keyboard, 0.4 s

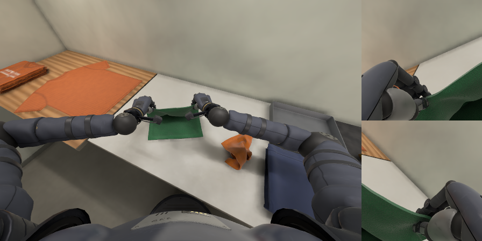R 70 453 456, -19 88 44, -15 -47 87, 0, tips 14 40 125, 22 51 126, 5 51 127, -12 47 122, -28 49 110. L -140 437 418, 12 88 46, -3 47 -88, 0, tips 15 -47 123, 22 -56 127, 5 -48 122, -12 -47 121, -28 -49 109. Base. Head 0 52. Camera 567, 0 78 62, 100 0 0

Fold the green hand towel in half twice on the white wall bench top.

R> d1 f27 s37 i5 L> d2 f35 s42 i5
